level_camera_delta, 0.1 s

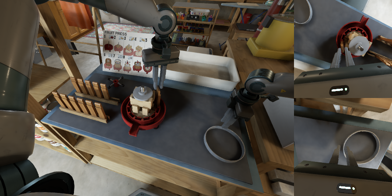R 378 523 331, 0 100 1, -29 1 -96, 24. L 50 365 428, 0 100 1, -97 1 -23, 16. Base. Head 17 46. Camera 583, 0 72 69, 100 0 0

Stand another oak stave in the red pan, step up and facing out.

R500500500500500500500 L470474517500485500500 B500500500
